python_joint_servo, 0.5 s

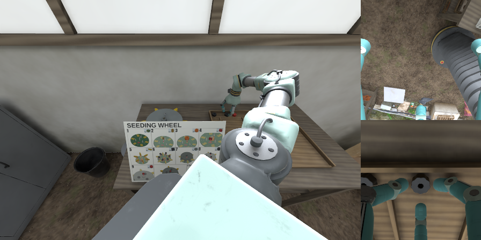R joints 80 93 -112 58 -93 75 -71, 224 -770 868, 0 0 -100, -98 -18 0, 41, tips 0 -29 147, 25 14 147, -25 14 147. L joints 117 35 -92 90 -114 129 -79, 496 189 1209, 0 0 -100, 0 -100 0, 142, tips 0 82 147, 71 -41 147, -71 -41 147. Torso joints 408. Base. Head -50 46. Camera 76 -64 1444, 44 -53 -72, -77 -64 0
right.servo_j([1.403, 1.630, -1.955, 1.013, -1.619, 1.311, -1.237])
right.gripper.move(0.041)
right.move_thumb(0.000, -0.029, 0.147)
right.move_index(0.025, 0.014, 0.147)
right.move_middle(-0.025, 0.014, 0.147)
left.servo_j([2.038, 0.612, -1.612, 1.572, -1.990, 2.248, -1.382])
left.gripper.move(0.142)
left.move_thumb(0.000, 0.082, 0.147)
left.move_index(0.071, -0.041, 0.147)
left.move_middle(-0.071, -0.041, 0.147)
torso.move(0.408)
base.move(0.000, 0.000, 0.000)
head.move(-0.873, 0.802)

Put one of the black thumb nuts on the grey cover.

right.servo_j([1.359, 1.596, -2.012, 0.981, -1.505, 1.222, -1.237])
right.move_index(0.025, 0.015, 0.147)
